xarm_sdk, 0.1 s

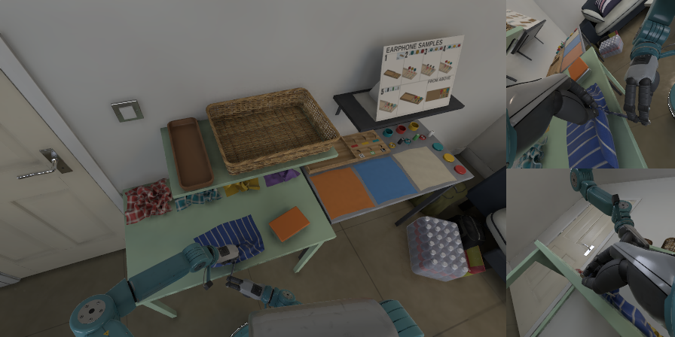R 356 71 12, 53 62 -58, 37 44 82, 0, tips 16 42 123, 22 55 124, 5 56 124. L 422 52 94, 1 -3 -100, -22 98 -3, 0, tips 14 -43 123, 20 -56 125, 3 -52 124. Base. Camera 156 110 1095, 53 -23 -81, -32 -95 6
right.set_servo_cartesian([355.7, 70.6, 12.3, 125.4, 0.2, 139.8])
right.set_gripper_position(0)
right.move_thumb(15.7, 42.1, 122.6)
right.move_index(21.6, 54.6, 124.0)
right.move_middle(4.5, 55.7, 124.5)
left.set_servo_cartesian([422.4, 52.3, 93.9, -178.0, 0.0, -167.5])
left.set_gripper_position(0)
left.move_thumb(14.3, -43.1, 122.9)
left.move_index(19.5, -55.8, 125.4)
left.move_middle(3.4, -51.9, 123.9)
base.move(0.0, 0.0, 0.0)

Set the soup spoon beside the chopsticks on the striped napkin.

right.set_servo_cartesian([354.8, 62.9, 14.3, 125.4, 0.2, 145.3])
right.move_thumb(16.6, 54.0, 117.5)
right.move_index(20.6, 45.2, 119.9)
right.move_middle(4.7, 49.8, 121.8)
left.set_servo_cartesian([422.3, 52.3, 94.0, -178.0, 0.0, -167.5])
left.move_thumb(18.4, -63.8, 113.5)
left.move_index(19.6, -37.7, 117.4)
left.move_middle(4.2, -46.0, 120.9)
